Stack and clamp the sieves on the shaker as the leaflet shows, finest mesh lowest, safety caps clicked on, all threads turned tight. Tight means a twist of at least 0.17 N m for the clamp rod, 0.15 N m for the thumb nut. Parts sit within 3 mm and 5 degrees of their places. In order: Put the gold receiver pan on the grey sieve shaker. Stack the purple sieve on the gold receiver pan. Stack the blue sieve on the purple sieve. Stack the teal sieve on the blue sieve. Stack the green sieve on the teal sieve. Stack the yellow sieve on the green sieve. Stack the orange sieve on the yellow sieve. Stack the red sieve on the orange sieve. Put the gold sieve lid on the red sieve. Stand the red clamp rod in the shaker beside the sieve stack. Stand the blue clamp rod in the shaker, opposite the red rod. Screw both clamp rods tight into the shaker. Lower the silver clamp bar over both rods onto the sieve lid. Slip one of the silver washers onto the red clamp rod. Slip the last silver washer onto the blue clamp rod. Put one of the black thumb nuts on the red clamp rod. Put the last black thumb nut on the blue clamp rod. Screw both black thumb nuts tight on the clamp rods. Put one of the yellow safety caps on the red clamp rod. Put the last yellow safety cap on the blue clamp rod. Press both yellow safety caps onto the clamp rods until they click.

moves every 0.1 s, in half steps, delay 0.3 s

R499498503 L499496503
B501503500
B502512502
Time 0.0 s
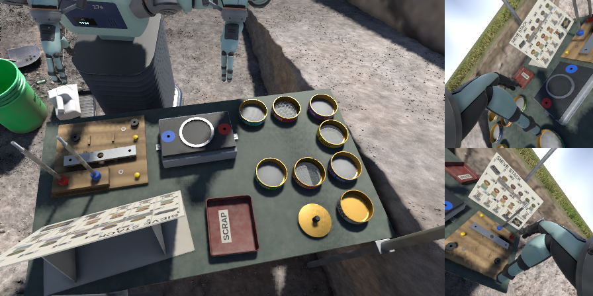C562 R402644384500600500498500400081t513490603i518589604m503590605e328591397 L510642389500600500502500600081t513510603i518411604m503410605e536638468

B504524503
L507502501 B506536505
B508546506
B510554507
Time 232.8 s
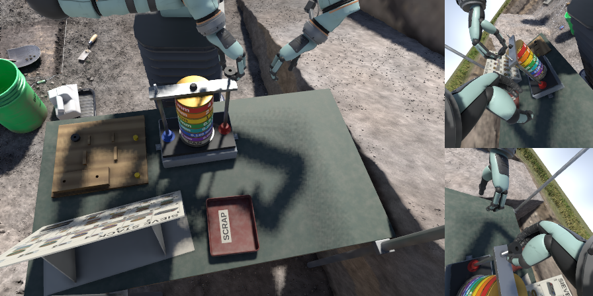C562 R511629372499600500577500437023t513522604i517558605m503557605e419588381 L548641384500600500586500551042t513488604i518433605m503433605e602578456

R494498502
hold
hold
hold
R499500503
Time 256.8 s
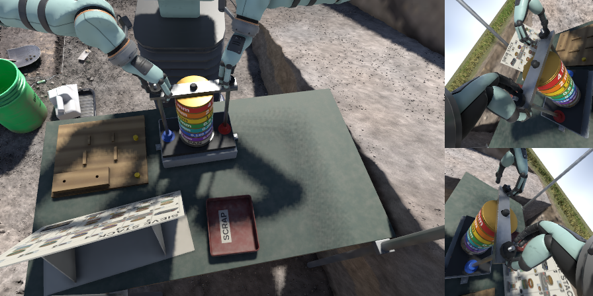C562 R466637360500600500591500458036t510514604i518562605m504562605e374595390 L510637375500600499538501593037t512484604i518437605m503432606e591593417

R462498499t500501500 L541498483t499500500m500499500
R479498472 L538496482t496498500m500499500
R478500457m499493499 L533498510t496496500
R474500459m499491498 L522500541
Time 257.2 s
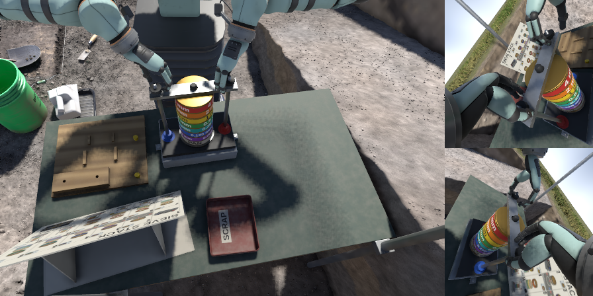C562 R464637368501600500591499458035t513516604i518562605m504565606e370594392 L509637370500600500538500592036t516486605i518438605m504438605e589594416

R501500467 L490498539t500499500
R534498479i499494499m500499500 L463494520
R535496505i500498499m500501500 L457496521
R518496533i500500501 L461498525i501506500
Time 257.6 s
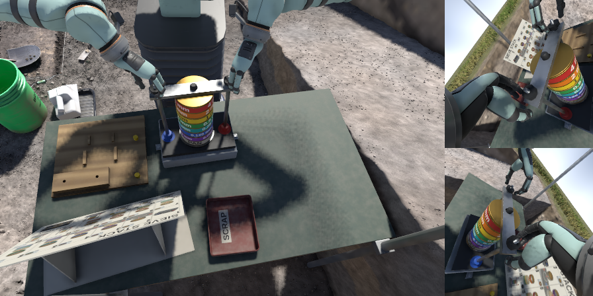C562 R461637361500600500591500459036t513516604i518567606m503563605e369594393 L517638372499600500538501593035t512484605i518437605m504437605e594593423

R517496545i500501500m500501500 L464496498i500506500
R520496542t503502500 L473496466i500502500m500506499
R491496536t505504500 L502498469m500503500
R462498527 L532498484i500499500m500501500
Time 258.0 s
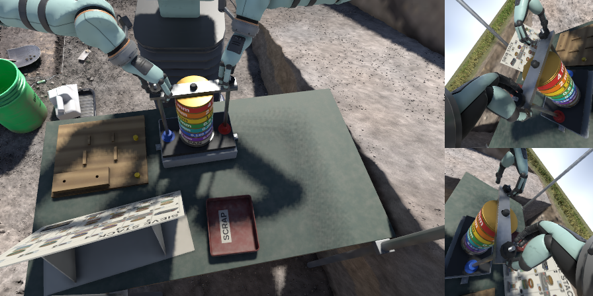C562 R466637359500600500591500458034t511515604i518562605m503562605e374594390 L510637374500600499538501593037t512484605i518435605m503433606e591593417

R465498500t501501500 L541498483i500499500
R479498472t499500500m500498500 L537496480
R477500460m499493499 L532498508t496496499
R473500462m499492499 L520498542t498497499
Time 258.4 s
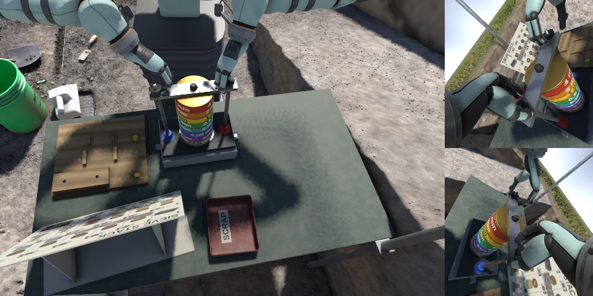C562 R464637368501600500591499458035t514516604i518562605m503565605e370594392 L509637370500600500538500592035t516486605i518438605m503438605e589595416

R501500467i499495500 L491498541t500499500
R536498476i499493500m500499500 L464496522
R534496503i500497500m500501500 L457496521t501501500
R517496534i500500501 L460498523i501506500
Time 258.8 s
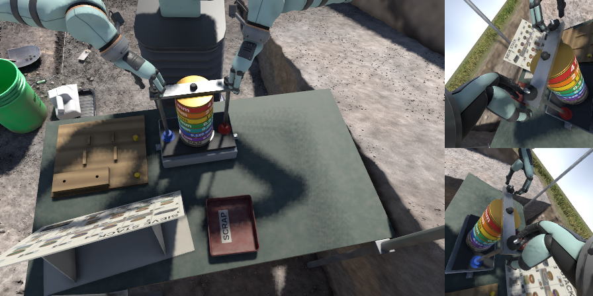C562 R461637361500600500591500459037t513516604i518567605m503563605e369594393 L517638372499600500538501593033t512484604i518438605m503438605e594593423

R517496545i500501500 L462498499i500506500
R521496543t503502500 L471496467i500502500
R492496538t504505500 L504496468
R461498525 L532498484i500499500
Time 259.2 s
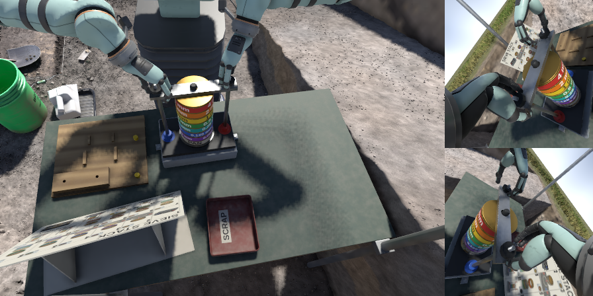C562 R466638360500600500591500458036t510514604i518562605m503562605e374594390 L510638375500600499538501593037t513484604i518436605m503433606e591594417

R464498498t501501500 L539498484i500499500
R479498472 L537498480t496498500
R477500460t500499500m500493499 L532498508t496496500
R473500462m500492499 L520498542t498497500
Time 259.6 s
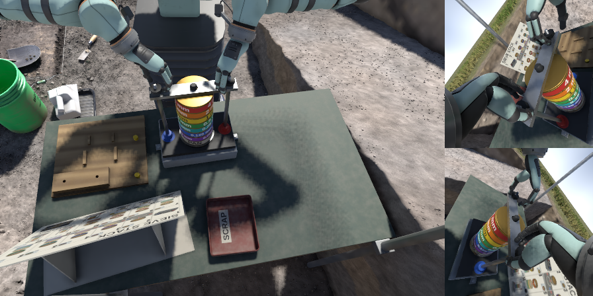C562 R464637368501600500591499458035t513516604i517562605m503565606e370594392 L509637370500600500538500592036t516486604i518438605m503438605e589595416

R501500467m500495499 L491496541t500499500
R536498476i500494500m500499500 L464496522
R534496503m500501500 L457498521
R517496534i500499500 L463498525i501506499
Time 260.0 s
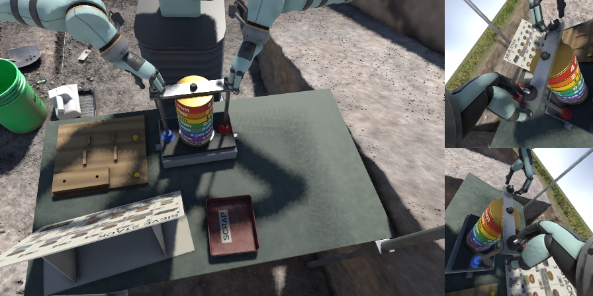C562 R461637361500600500591500459037t513516604i518567605m504562605e369594393 L517638372499600500538501593034t512484604i518438605m503438605e594593423

R517496545t500501500i500501500 L464496498i500505499
R521496543i500501500m500501500 L471496467i500502500
R492496538t503505500 L501496467i500500501
R461498525 L532498482i500499500
